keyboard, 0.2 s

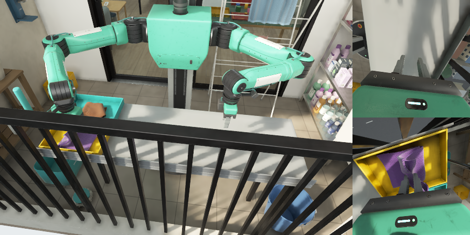R -450 740 676, -11 99 2, -97 -11 23, 13. L 219 697 678, 1 100 0, -9 0 -100, 35. Base. Camera 829, 1 71 71, 100 -1 0

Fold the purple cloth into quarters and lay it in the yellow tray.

R> d19 f23 s4 i1 j2 x4
